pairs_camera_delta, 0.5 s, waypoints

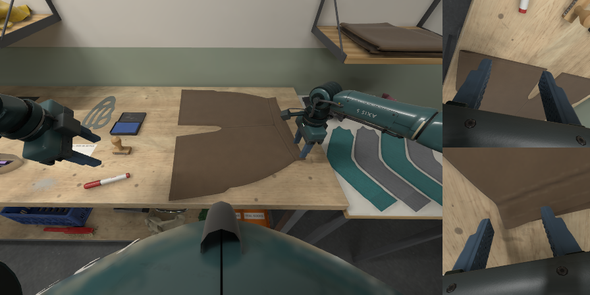R 278 -1 636, 0 66 75, -5 -75 66, 56. L -302 6 427, 19 37 91, -30 -86 41, 56. Base. Head 0 49. Camera 1182, 0 -66 -75

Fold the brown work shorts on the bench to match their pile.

R: position x=+0 y=+0 z=+0 rotation rx=+0.0 ry=+0.0 rz=-0.1 | L: position x=-17 y=+29 z=+12 rotation rx=-3.7 ry=+1.1 rz=-15.5 | head pan=-0.1 tilt=-0.1
